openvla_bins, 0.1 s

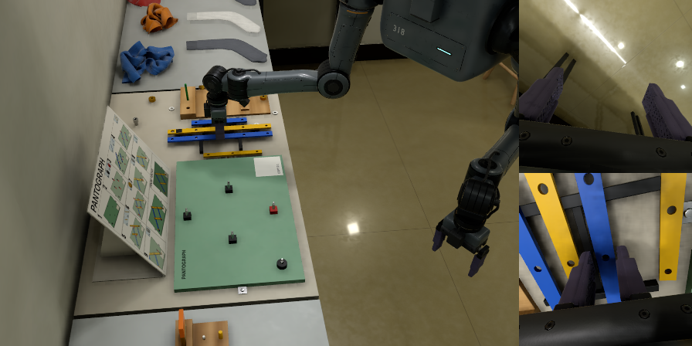R -132 -135 1906, 1 74 67, 9 67 -74, 28. L 477 206 1390, 0 74 67, 65 51 -56, 94. Base. Camera 1220, 0 -74 -67

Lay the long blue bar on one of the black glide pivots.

128 129 129 128 128 128 75 128 128 128 128 128 128 255 128 128 128
